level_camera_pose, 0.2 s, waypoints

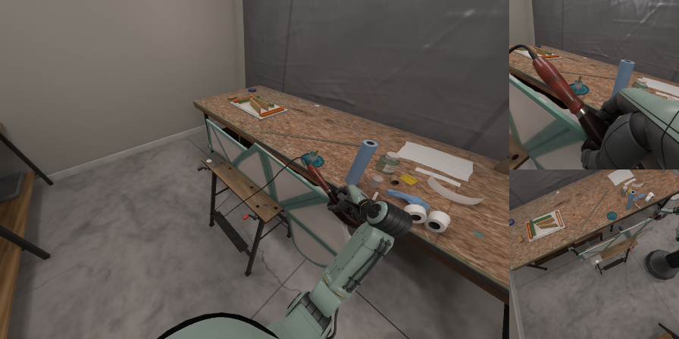R 311 547 436, -31 88 35, 57 -12 81, 41, tips 20 36 148, 27 90 149, 5 102 149, -16 97 145. Base. Head -31 40. Camera 1558, 0 65 76, 100 0 0
R578637359469588535557488581041t500500500i500500500m500500500r500500500 B500500500 E500500

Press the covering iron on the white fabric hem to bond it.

R578638358466587537558488581026t501529489i499490498m501489499r501493499 E496502
